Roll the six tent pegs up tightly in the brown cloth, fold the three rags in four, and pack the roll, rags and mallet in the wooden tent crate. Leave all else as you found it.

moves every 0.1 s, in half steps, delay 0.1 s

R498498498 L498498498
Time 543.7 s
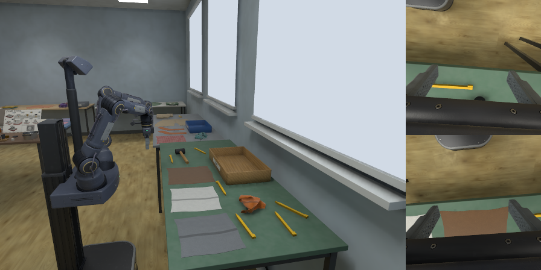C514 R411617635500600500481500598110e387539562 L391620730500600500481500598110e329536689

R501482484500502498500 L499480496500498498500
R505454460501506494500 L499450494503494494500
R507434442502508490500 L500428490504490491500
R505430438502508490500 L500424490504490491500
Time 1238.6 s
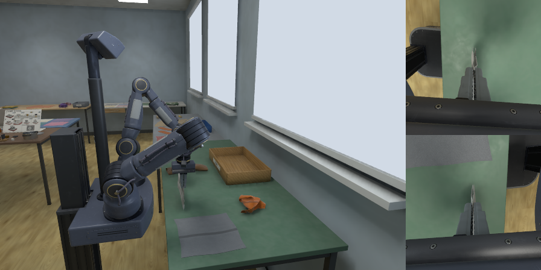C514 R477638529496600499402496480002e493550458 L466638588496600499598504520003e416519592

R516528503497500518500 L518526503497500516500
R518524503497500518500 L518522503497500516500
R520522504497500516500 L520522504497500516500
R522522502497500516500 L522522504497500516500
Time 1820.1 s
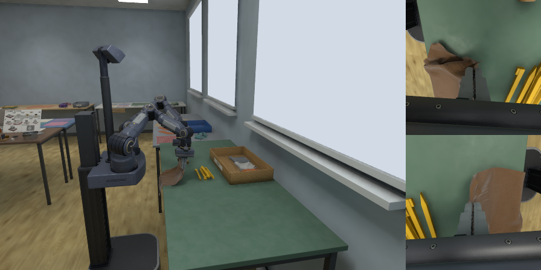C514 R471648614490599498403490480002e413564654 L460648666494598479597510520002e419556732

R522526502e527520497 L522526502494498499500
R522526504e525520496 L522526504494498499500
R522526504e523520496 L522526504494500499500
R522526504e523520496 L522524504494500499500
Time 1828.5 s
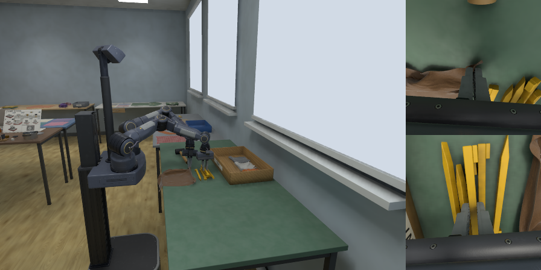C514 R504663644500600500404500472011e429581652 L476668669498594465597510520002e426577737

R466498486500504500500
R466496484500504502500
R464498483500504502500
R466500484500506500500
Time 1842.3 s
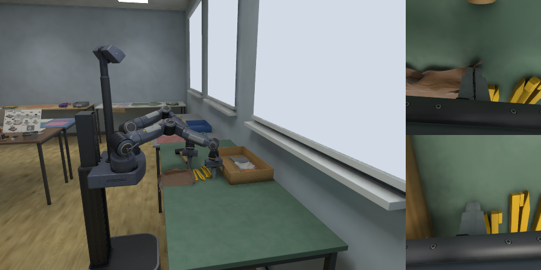C514 R518669629500600500404500472000e445585641 L476668669498594465597510520002e426577737

R494468501e495490503
R490476510500498502523e493498507
R488484522
R484488532500500500520
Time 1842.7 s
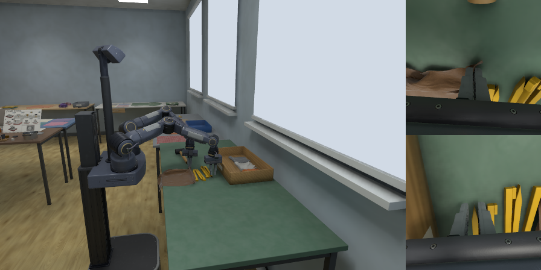C514 R517663630499600500404499471021e443583642 L476668669498594465597510520002e426577737

R482492533
R482492533502500500511
R482492531
R482492531500500500511
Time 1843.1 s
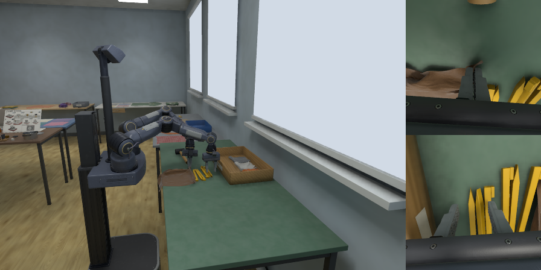C514 R514662638499600500404500471046e439582645 L476668669498594465597510520002e426577737

R482492531
R482494533
R482502531
R482508531
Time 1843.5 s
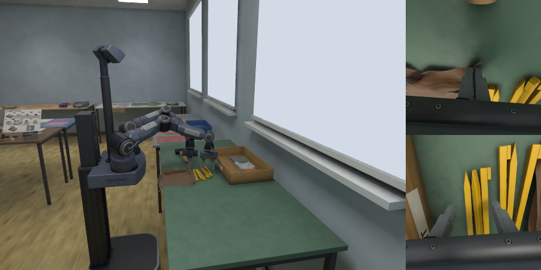C514 R511661645500600500404500472057e435581648 L476668669498594465597510520002e426577737

R482512531
R484510530
R489506518
hold
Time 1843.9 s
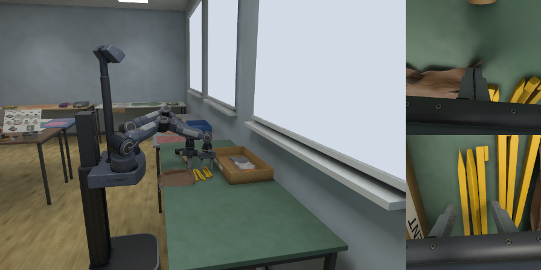C514 R507663652499600500404499471057e432583651 L476668669498594465597510520002e426577737

hold
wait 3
R501498496
hold
hold
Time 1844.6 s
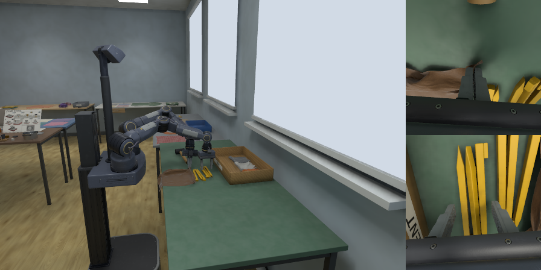C514 R507663652499600500404499471057e432583651 L476668669498594465597510520002e426577737

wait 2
R498502500
R498508500
R498510500
R498510498
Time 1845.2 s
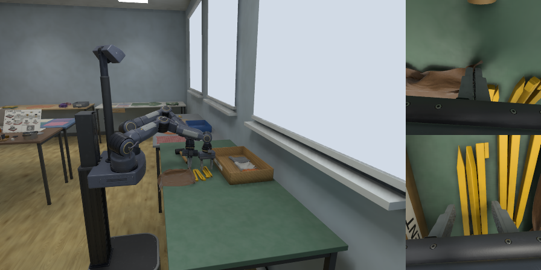C514 R507665652499600500404499471057e432583651 L476668669498594465597510520002e426577737

R498510500
R498510500
R498510500
R498510498500502498500
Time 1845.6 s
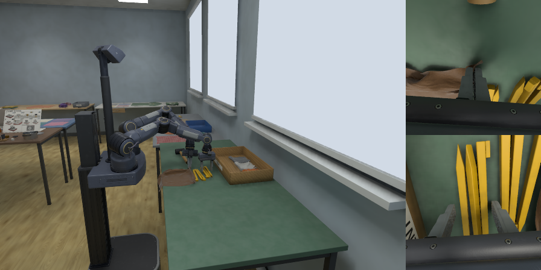C514 R507667652500600500404500471057e432585651 L476668669498594465597510520002e426577737

R498510500
R498510500
R498508500
R498504498
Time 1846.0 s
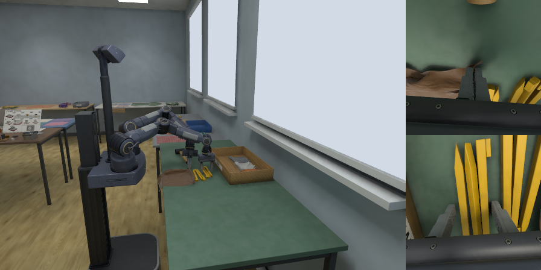C514 R507670652500600500404500472057e432586651 L476668669498594465597510520002e426577737

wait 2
R498498498500500500496
hold
R498498498500500500496
hold
R498498498500500500497
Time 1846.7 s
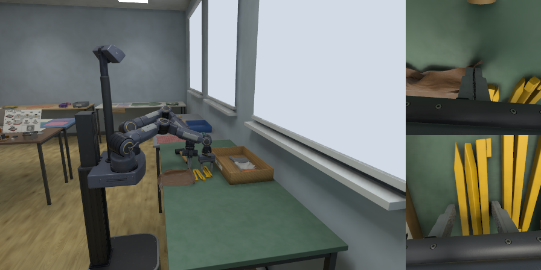C514 R507670652500600500404500472053e432587651 L476668669498594465597510520002e426577737

hold
R498498498500500500496
hold
R498498500502500500496
hold
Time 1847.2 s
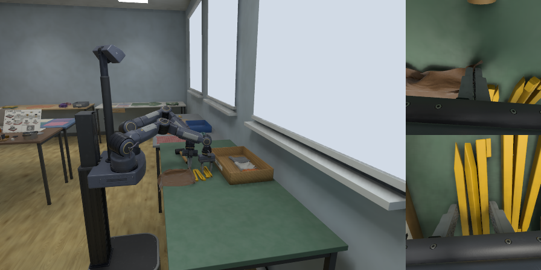C514 R507670652500600500404500472049e432587651 L476668669498594465597510520002e426577737

R498500498500500500495
hold
hold
hold
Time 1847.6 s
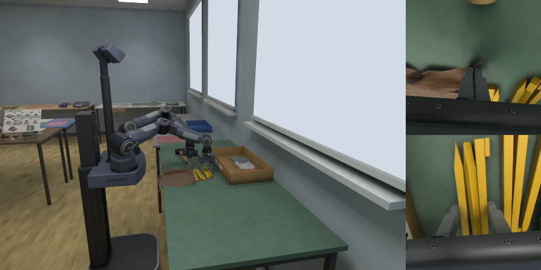C514 R507670652500600500404500472043e433587651 L476668669498594465597510520002e426577737

R498500498500500500496
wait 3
R498500498500500500505
hold
hold
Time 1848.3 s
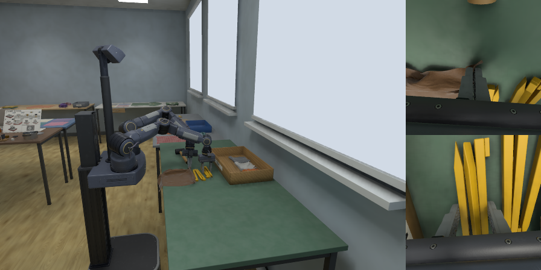C514 R507670652500600500404500472043e433587651 L476668669498594465597510520002e426577737

hold
hold
hold
hold
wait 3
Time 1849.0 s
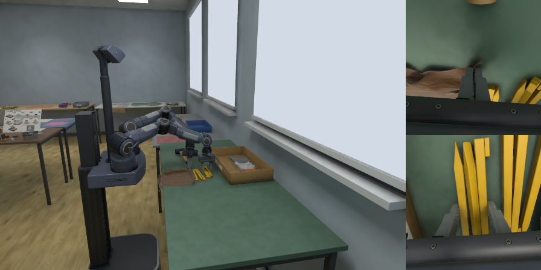C514 R507670652500600500404500472043e433587651 L476668669498594465597510520002e426577737

hold
hold
hold
R498500498500500500505
hold
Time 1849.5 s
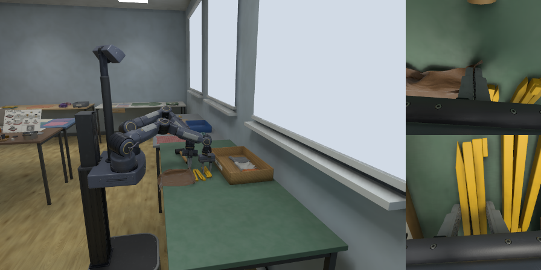C514 R507670652500600500404500472039e433587651 L476668669498594465597510520002e426577737

hold
R498498498500500498505
hold
R498498498500500500500
hold
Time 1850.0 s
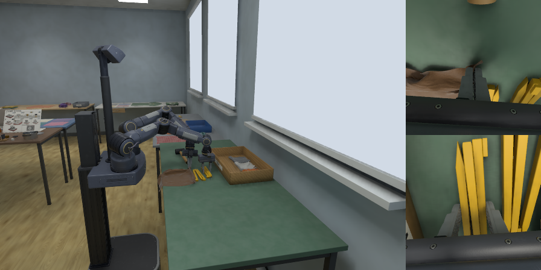C514 R507670652500600500404500472038e432586651 L476668669498594465597510520002e426577737

hold
hold
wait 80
R499498492500502500500
R501498486500504500500
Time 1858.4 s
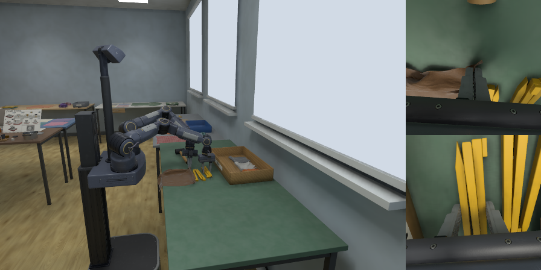C514 R507670652500600500404500472038e432586651 L476668669498594465597510520002e426577737

R503498482500504500500
R503498482500504500500
R503498482500504500500
R503498482500504498500
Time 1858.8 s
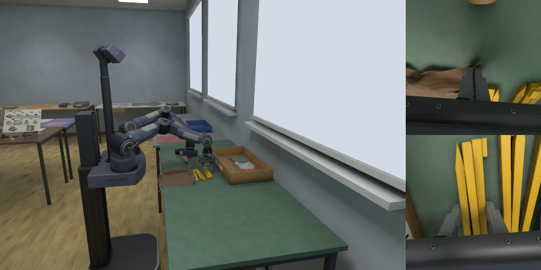C514 R508670649500600500403500475038e433586650 L476668669498594465597510520002e426577737

R503498484500504498500
R503498484500504500500
R503500482500504500500
R503500484500504500500
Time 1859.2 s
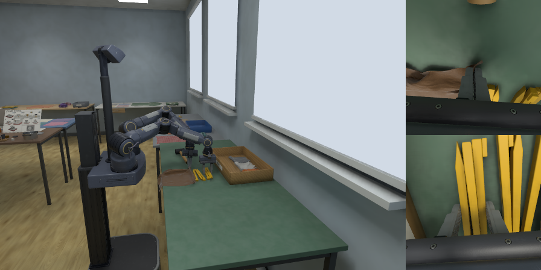C514 R509670646500600500402500478038e434586650 L476668669498594465597510520002e426577737

R500500490
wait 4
R498500498500500500510
R498500498500500500504
hold
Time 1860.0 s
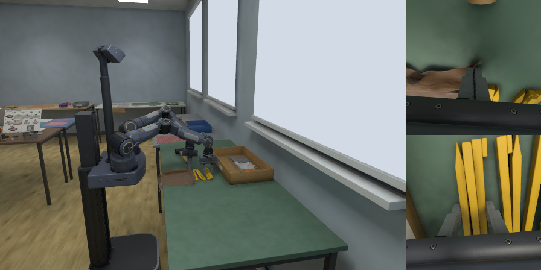C514 R509670645500600500402500480038e435586649 L476668669498594465597510520002e426577737

hold
hold
R498498498500500500503
R498494498
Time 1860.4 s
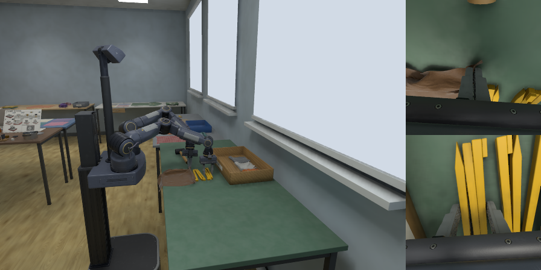C514 R509670645500600500402500480042e435586649 L476668669498594465597510520002e426577737

R498486498
R498478498
R498474500
R498476500
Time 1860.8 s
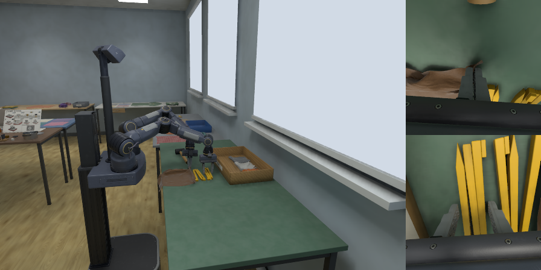C514 R509667644500600500402500480046e435585649 L476668669498594465597510520002e426577737

hold
hold
hold
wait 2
R483494493500498500504
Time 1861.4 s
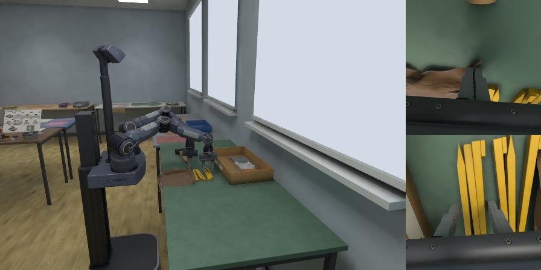C514 R509665645500600500402500480046e434583649 L476668669498594465597510520002e426577737

R467490490500496498508
R459486490502496498500e468488519
R459488490502496500509e468490517
R459496488500496500500e473488513
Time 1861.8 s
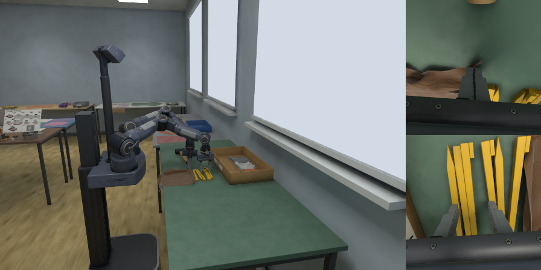C514 R504663643501600501402501478051e429580652 L476668669498594465597510520002e426577737

R459502488500496500500e474486511
R459506490500496500500e475494512
R463506491500496500500
R475504493
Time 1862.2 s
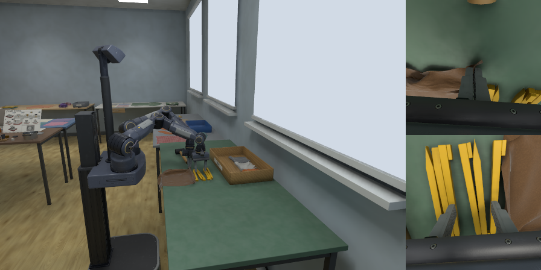C514 R496664642501600501403501475055e423578655 L476668669498594465597510520002e426578737

hold
hold
hold
R498502498
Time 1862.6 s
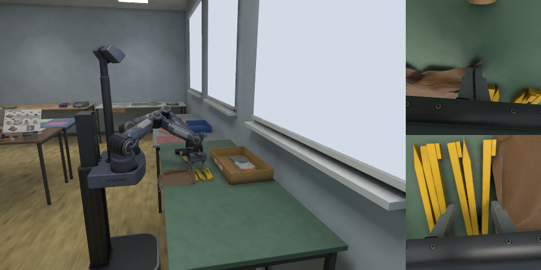C514 R493664641501600501403501474055e421577656 L476668669498594465597510520002e426577737

R498506498
R498510498
R498510498
R498510498500500502500
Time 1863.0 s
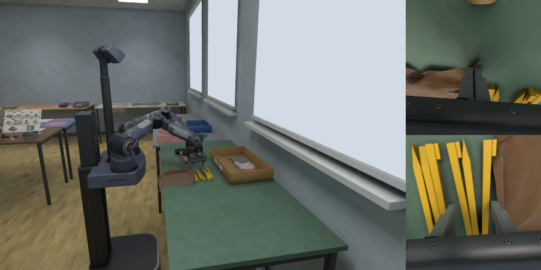C514 R493666641500600501403501474055e421578656 L476668669498594465597510520002e426577737

R498510498
R498510498
R498510498
R498510498
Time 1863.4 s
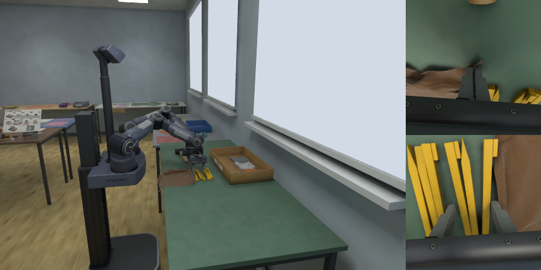C514 R493668641499600500403500474055e422579656 L476668669498594465597510520002e426577737

R498510498498498500500
hold
R498500500500500500500
hold
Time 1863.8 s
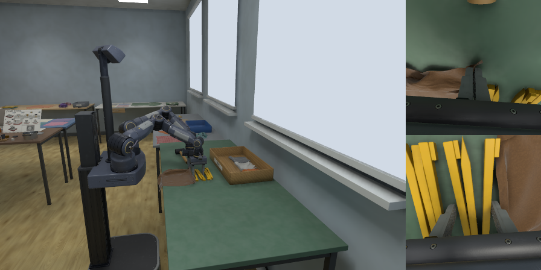C514 R493670641499600499404499473055e422581656 L476668669498594465597510520002e426577737

R498498498
hold
R498498498500500500497
R500498498
R500500498500500500494
R500500498
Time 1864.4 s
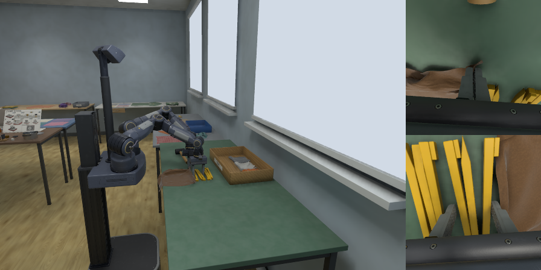C514 R493670641499600499404499473053e422581656 L476668669498594465597510520002e426577737

R502498498500500500494
R502498498
R500498498500500500494
R500500498
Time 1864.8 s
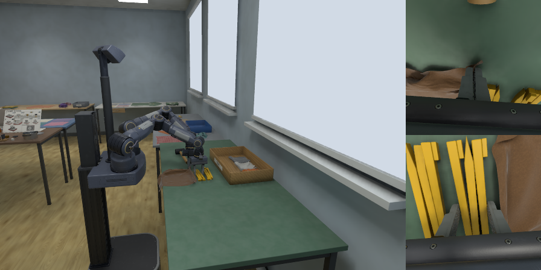C514 R494670641499600499404499474040e423581656 L476668669498594465597510520002e426577737

R502498498500500498494
hold
R500498500500500500494
hold
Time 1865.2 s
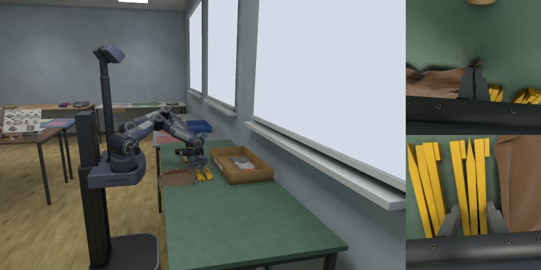C514 R494670641500600499404500474040e423581655 L476668669498594465597510520002e426578737

hold
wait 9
R500494498
R500488498502500500500
R500482498
